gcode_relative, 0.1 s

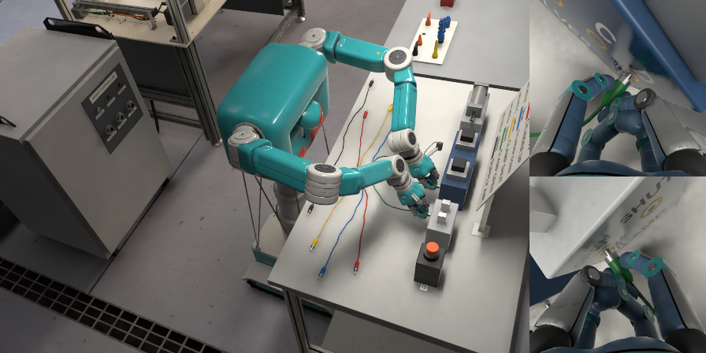R 570 -123 67, 54 3 -84, -84 -4 -54, 0, tips 0 15 99, 12 0 125, 0 -15 77, -11 0 125. L 566 -4 66, 52 5 -85, 85 7 52, 0, tips 0 -15 99, 13 0 126, 0 15 77, -9 0 123. Base. Camera 754 -1122 1437, -41 52 -75, 88 45 -16

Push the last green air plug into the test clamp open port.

T2 M100 (index) 9.4 0.0 2.5
T2 M100 (ring) -9.1 0.0 2.7
